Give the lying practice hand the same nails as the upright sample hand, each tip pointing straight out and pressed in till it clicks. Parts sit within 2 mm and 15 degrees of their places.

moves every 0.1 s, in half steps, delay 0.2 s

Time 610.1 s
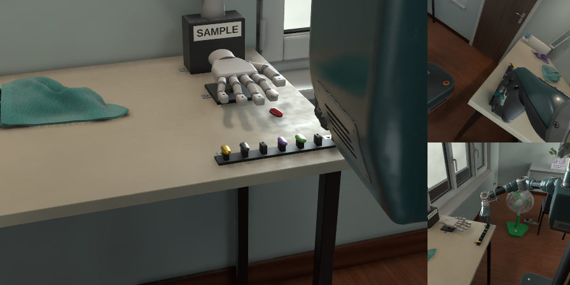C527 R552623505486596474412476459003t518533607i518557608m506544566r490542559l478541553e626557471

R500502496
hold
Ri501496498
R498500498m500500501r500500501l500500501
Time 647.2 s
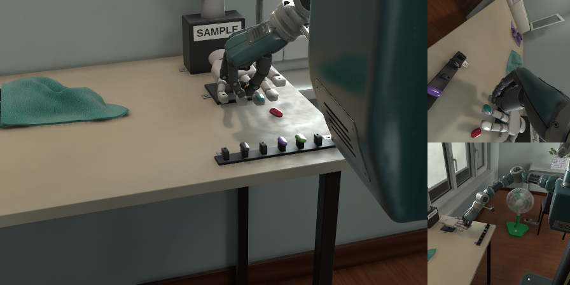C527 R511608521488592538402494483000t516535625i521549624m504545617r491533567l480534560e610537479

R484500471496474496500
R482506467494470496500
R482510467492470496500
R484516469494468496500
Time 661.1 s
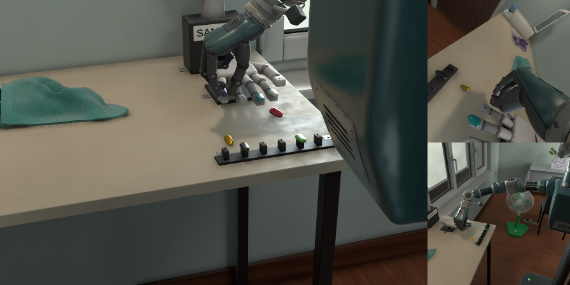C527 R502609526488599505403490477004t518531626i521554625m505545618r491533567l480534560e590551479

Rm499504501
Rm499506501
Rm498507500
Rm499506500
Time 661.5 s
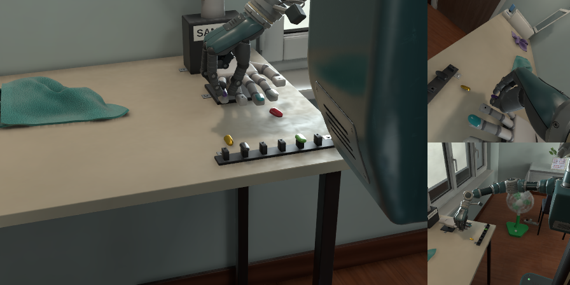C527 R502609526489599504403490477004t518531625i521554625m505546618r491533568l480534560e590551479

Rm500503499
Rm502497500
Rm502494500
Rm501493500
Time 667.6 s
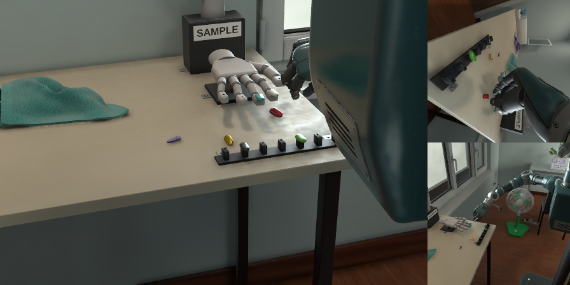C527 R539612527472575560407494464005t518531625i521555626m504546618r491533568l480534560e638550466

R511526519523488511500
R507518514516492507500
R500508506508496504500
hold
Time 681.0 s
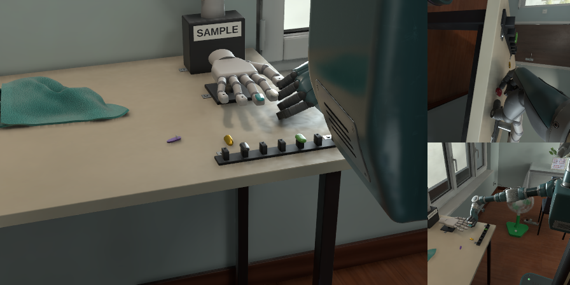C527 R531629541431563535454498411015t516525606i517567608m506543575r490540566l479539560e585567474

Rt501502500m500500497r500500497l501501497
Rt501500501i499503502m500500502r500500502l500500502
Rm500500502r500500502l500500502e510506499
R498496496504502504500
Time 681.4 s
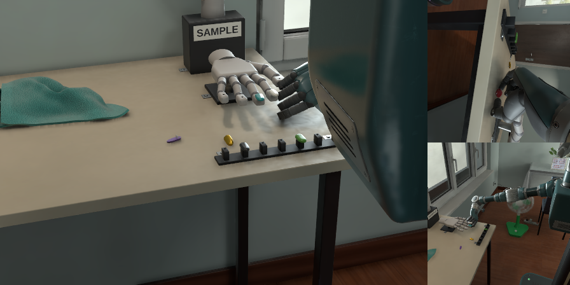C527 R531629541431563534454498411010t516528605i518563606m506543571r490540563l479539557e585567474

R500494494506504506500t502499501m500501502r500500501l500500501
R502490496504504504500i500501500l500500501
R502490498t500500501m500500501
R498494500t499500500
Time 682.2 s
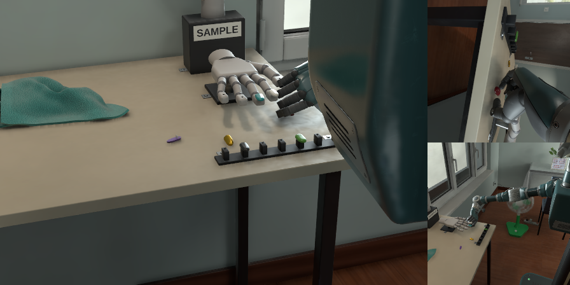C527 R531628542430561538452499412013t517527607i517567608m506543574r490540566l479539559e594570473

hold
hold
hold
hold
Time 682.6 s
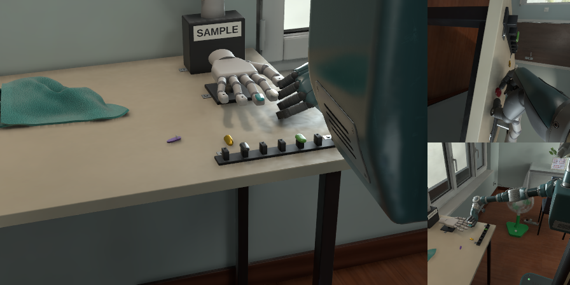C527 R531628542430560538452499412013t517527606i517567608m506543574r490540566l479539559e594570473

hold
R500496492
hold
R500498494
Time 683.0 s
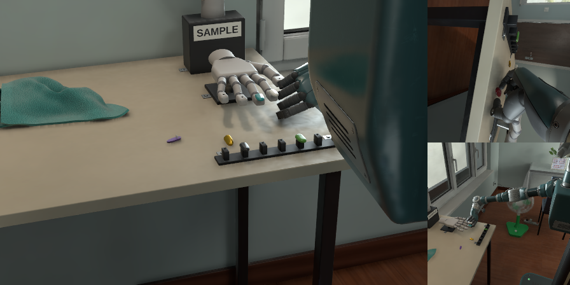C527 R531628542430560538452499412013t517527606i517567608m506543574r490540566l479539559e594570473

hold
hold
R500498496
hold
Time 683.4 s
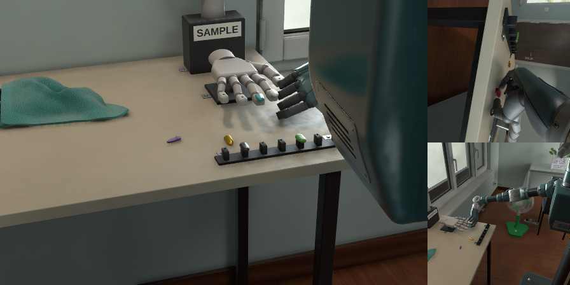C527 R531628541430560538452499412013t517527606i517567608m506543574r490540566l479539559e595571472

R498494500502500500500
R498490504504496498500e460490504
R498496494500492496500e438488503
R493508478496492496500
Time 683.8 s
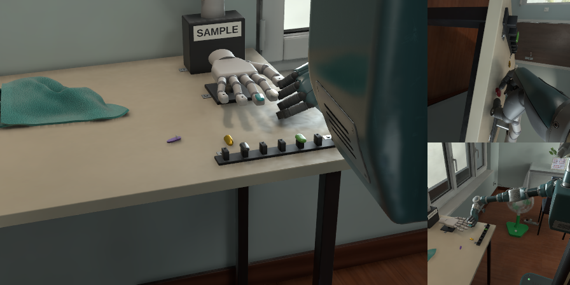C527 R531628542430560538452499412013t517527606i517567608m506543574r490540566l479539559e595571473

hold
hold
hold
Rt501500500
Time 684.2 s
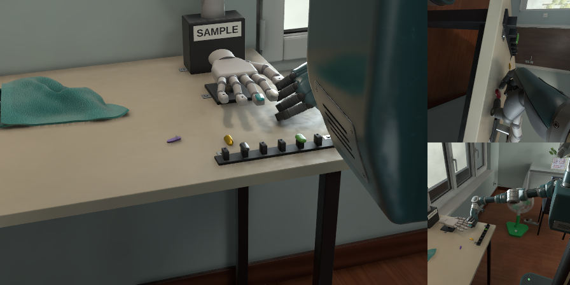C527 R531629541429562534456500410013t517527606i517567608m506543574r490540566l479539559e588570473

hold
hold
hold
Ri500499500
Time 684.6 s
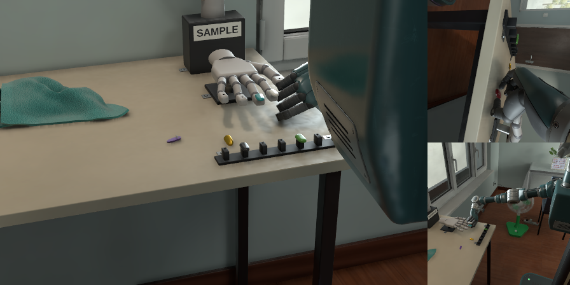C527 R531629541429562534456500410013t517527606i517567608m506543574r490540566l479539559e588570473

hold
Rt502500501
Ri500499500
Rt501505500i501495500
R500500496e480490501
R500500498i500495500e478488499
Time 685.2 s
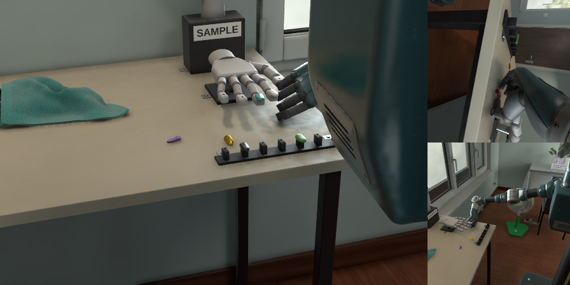C527 R531628541429562534456500410012t517528606i517566608m506543574r490540566l479539559e588570473

Ri500495500e490494499
R500500494500500498500t500498500i500499500e498498496
Rt501500499i501497498m500500498r500500499l500500499e500500496
Rt501501499m500500497r500500497l501500497
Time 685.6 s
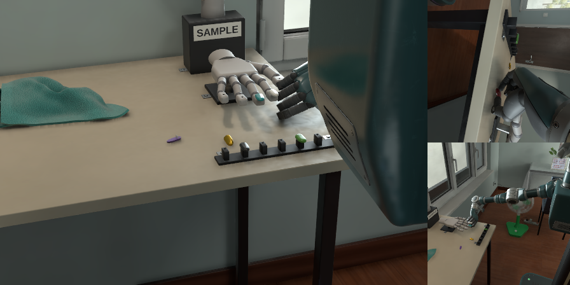C527 R531628541429562534456500410006t517531606i518561608m506543574r490540566l479539559e585569473

Rt501504499i501496499m500500497
Rm500500497r500500497
Ri500496499m500500497r500500497l500500498
Rm500500497l500500498
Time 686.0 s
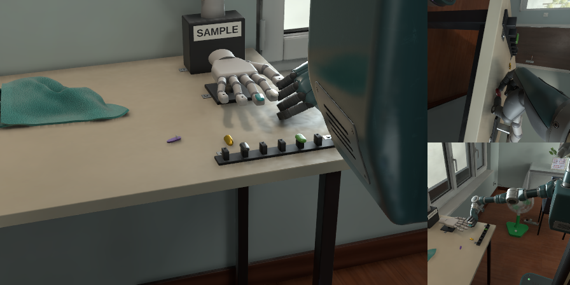C527 R531628541430562534456500410005t517532606i518561607m506543571r490540563l479539557e585569473

Rm500500497r500500497l500500498
hold
R500500496500504498500i501495498m500500497r500501498l500501498
R502500494500512496500
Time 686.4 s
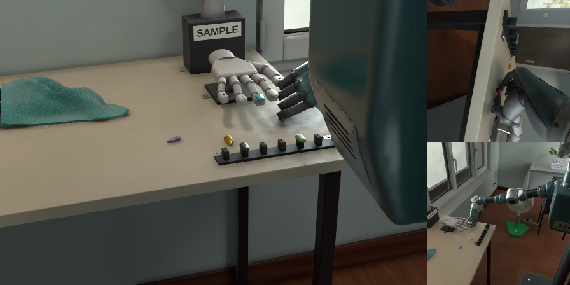C527 R531628541430562534456500410005t517532606i518561608m506543567r491540560l479539554e585569473

R505500490498518494500
R509502486496524492500m500501499r499501499l500501499
R509502484496530490500
R511502483493532488500e544550458
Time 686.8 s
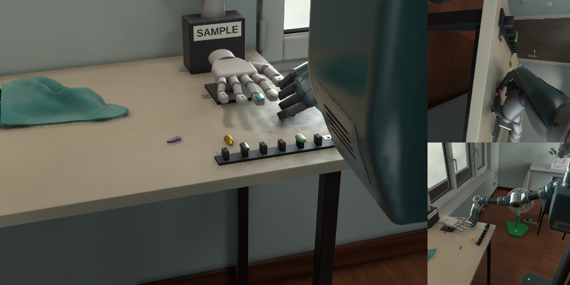C527 R532628541436565540448500415005t518533606i518561608m506543565r491541558l479540553e594579468

R513502483493534488500e538540462
R511502483494536490500
R511502483492534490500
R509502484492532492500
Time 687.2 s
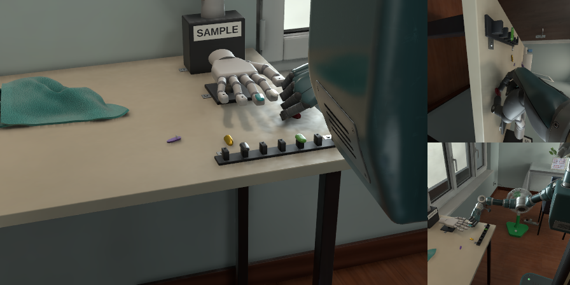C527 R535628538452572550429502430005t518533606i518561608m506544564r490541558l478541552e604589460

R507502486492528492500
R505502488494520494500
R501502490496512496500
R500502494498506498500
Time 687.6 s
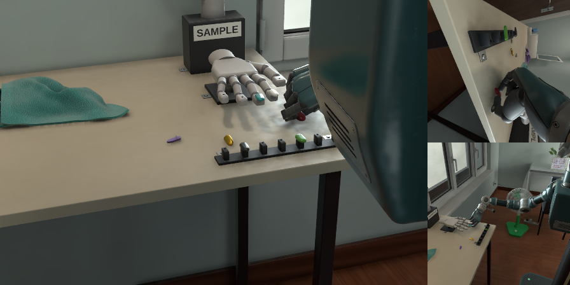C527 R538629536468577555415502447004t518533606i518560608m506544564r490541558l478541552e610594454

Rt500502500r500501500
R498500496t500501500i500499500m500500501l500500501
Rm500500502r500500501
Rm500500503r500500502l501499502
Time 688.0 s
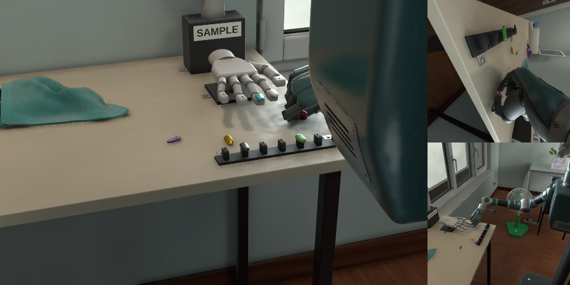C527 R539629536471578555413502451002t518534606i519557606m506544564r490542558l478541552e612595453

Rt500501500i500499501
R502500496498498502500t500499500i500501501m500500502r500500502
R506500496496492504500t500495502i499506501m500499503r500500502l500500502
R506500498494494502500t499492501i498511501m500500505
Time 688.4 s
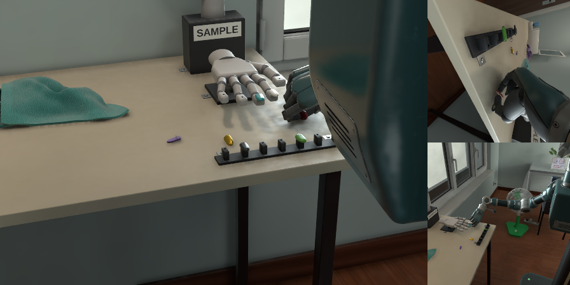C527 R539629536471578555413502451001t518534606i519556607m506544567r490542560l479540554e612595453

R502498500t499492501i498511501m500500505r500500502
R500498500492504494500t500493501i499509500m500500504r500500502l500500502
R500496498486508491500t500496500i499506500r500500502
R500494498481512487500i500502500r500500502l500500502
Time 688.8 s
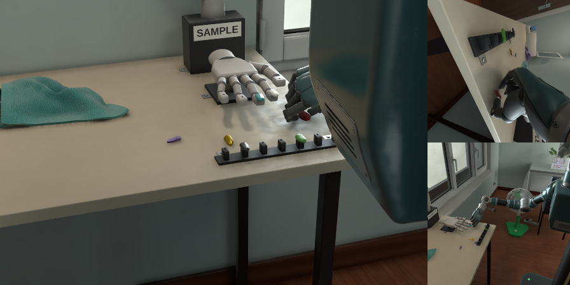C527 R540629536469580551414499448014t517526607i517567608m506544572r490542562l478540556e611594454

R500494498475514485500t500500499i500499500m500500501r500500502
R498492498471514485500t500501500
R498492498471514485500r500499501l501499501
R498494496475514487500t500501500i500499500r500499501
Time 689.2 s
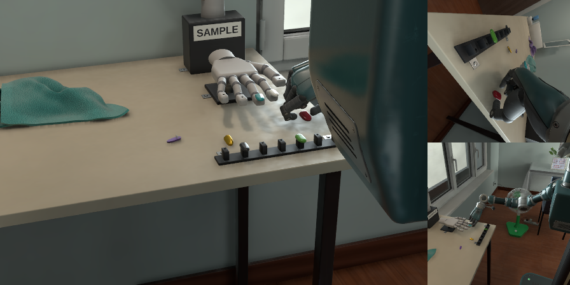C527 R541629535481590539410499456018t517524606i517570608m506543574r490542564l478540558e609590458

R500496496482512491500
R500496498488508495500r500499501l500500501
hold
hold
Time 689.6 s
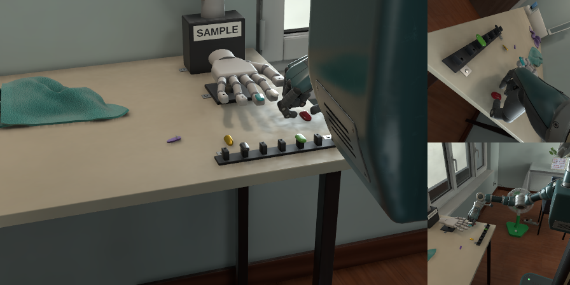C527 R541628534491597524406500465016t517525606i517569607m506543574r490541566l479539559e605586463

hold
hold
R498500500
hold
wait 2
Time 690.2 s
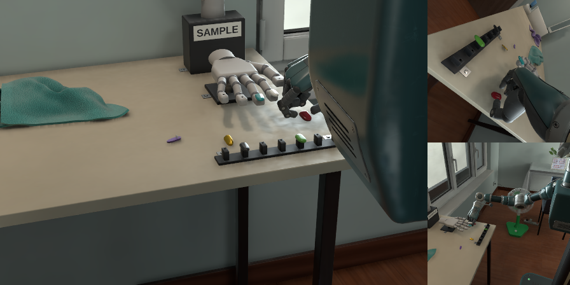C527 R541628534491597523406500465016t517525606i517568607m506543574r490540566l478539560e604585463

R502502498500490500500
R504504498500482500500
R504506498500484500500
R502506498498488498500
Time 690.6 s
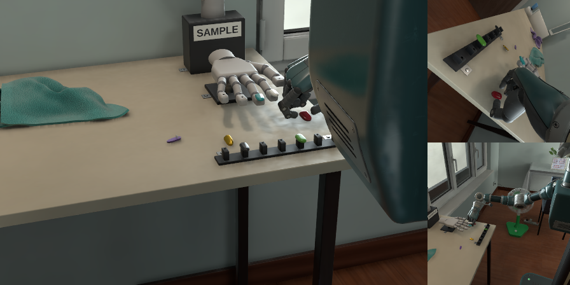C527 R541628535491597522407500463016t517525606i517568607m506543574r490540566l478539560e603584464

R500502498
R500500498
hold
hold
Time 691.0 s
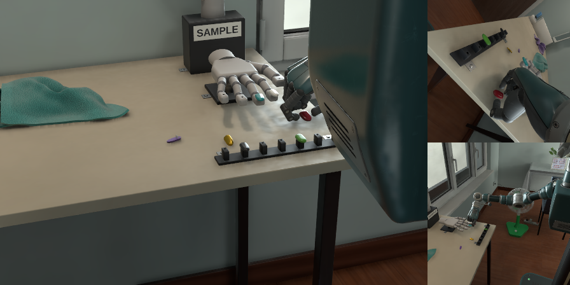C527 R542630535489597521411500454016t517525606i517568607m506543574r490540566l478539560e601582466

hold
R498502498t500502500i500497500
R498504498500500502500t501505500i501495500
hold
Ri500496501
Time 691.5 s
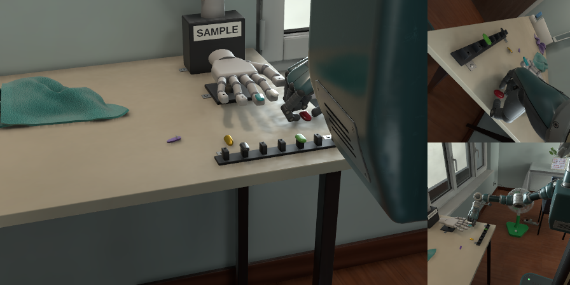C527 R542630535489597521411500455014t517526606i517567607m506543574r490540566l478539560e601582466

Rt500502500i500496501
Ri500496501
Rt500502500i501496501
Ri500500501
